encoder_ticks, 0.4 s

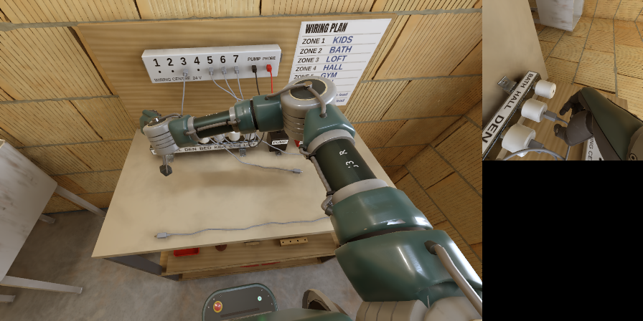R joints 90 6 -105 90 20 -57 21, 641 169 155, 81 -27 -52, 31 95 -2, 10, tips 15 30 124, 15 65 125, 7 44 66, -10 42 59, -22 40 54. Torso joints 743. Base. Head -9 52. Camera 129 -12 577, 60 -9 -79, -15 -99 0
3068,2122,854,3068,2280,1401,2289,10,15,30,124,15,65,125,7,44,66,-10,42,59,-22,40,54,743,0,0,2048,1949,2641

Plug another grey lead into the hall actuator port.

3066,2123,854,3066,2279,1403,2288,4,15,34,124,15,61,125,6,44,74,-10,40,66,-21,39,59,744,0,0,2048,1948,2641
